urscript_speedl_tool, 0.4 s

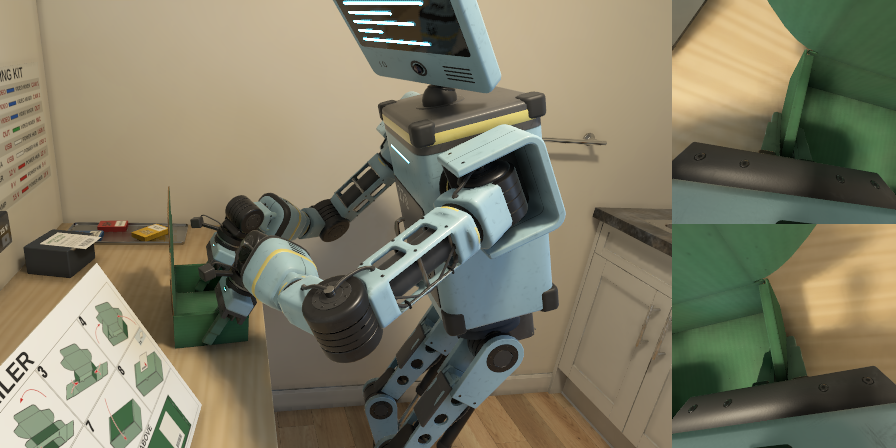R -280 577 1026, -47 87 -15, -31 -1 95, 9. L -207 577 818, -47 87 -16, -34 -1 94, 10. Base. Camera 599, 3 36 93, 100 -9 0

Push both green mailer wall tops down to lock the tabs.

speedl(in_tool([0.050, 0.026, -0.016, -0.01, 0.00, 0.01]), a=5) # right
rq_move(239) # right
speedl(in_tool([0.052, 0.016, -0.015, -0.02, 0.01, 0.03]), a=5) # left
rq_move(239) # left
set_base([0.000, 0.000, 0.000])
